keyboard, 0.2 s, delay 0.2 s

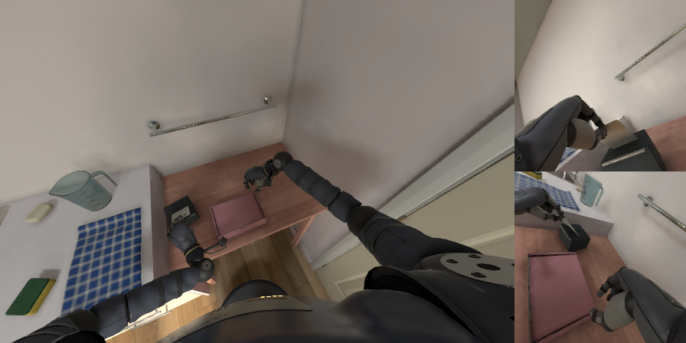R -21 654 413, -6 99 -13, -91 0 40, 13, tips 15 27 124, 15 66 125, 6 44 75, -10 40 66, -21 39 59. L -308 668 277, -50 50 70, 39 86 -33, 0, tips 15 -44 123, 16 -54 125, 7 -45 62, -10 -43 56, -22 -42 51. Base. Head -10 52. Camera 810, 0 79 62, 100 0 0

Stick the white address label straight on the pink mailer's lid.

R> x1 L> d35 r5 w8 e2
